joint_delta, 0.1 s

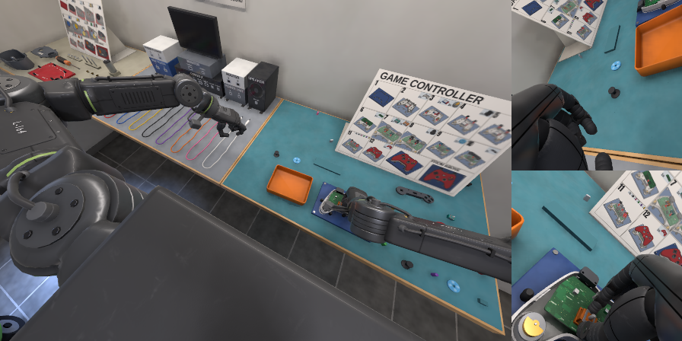R joints 77 45 -113 132 20 -80 104, 417 -119 38, 5 0 -100, 100 -2 5, 4, tips 13 28 105, 13 51 105, 5 38 53, -9 36 47, -18 36 42. L joints 97 85 -111 118 99 -42 -25, 431 300 123, 0 0 -100, -64 77 0, 12, tips 14 -22 90, 14 -57 92, 6 -37 63, -9 -34 56, -18 -33 50. Torso joints 760. Base. Head 29 59. Camera 112 34 565, 45 25 -85, 48 -88 0

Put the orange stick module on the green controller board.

R500500500501500498500505t500496500i500503500m500500500r500499500l500500500 L500501500500500500500501t500501500i500500500m500500500r500500500l500500500 B500500500
